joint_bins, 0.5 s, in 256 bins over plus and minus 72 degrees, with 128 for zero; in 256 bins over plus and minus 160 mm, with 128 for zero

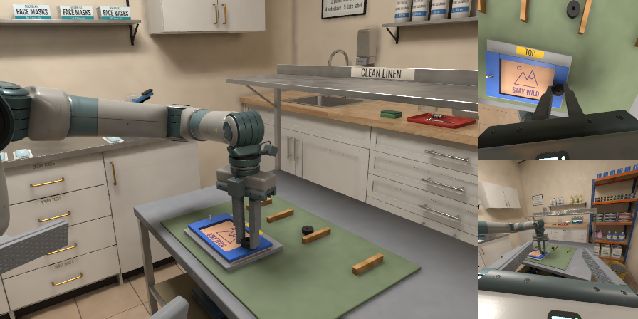R joints -5 41 42 142 -71 65 -8, 419 -285 310, 58 81 -7, 79 -58 -21, 128. L joints 74 40 -75 109 -101 97 115, 571 196 56, 0 0 -100, 75 -66 0, 28. Torso joints 694. Base. Camera 514 -543 479, 6 95 -30, 100 -7 -4

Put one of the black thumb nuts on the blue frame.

128 128 128 128 128 128 128 255 132 129 123 128 130 124 22 0 128 128 128 128
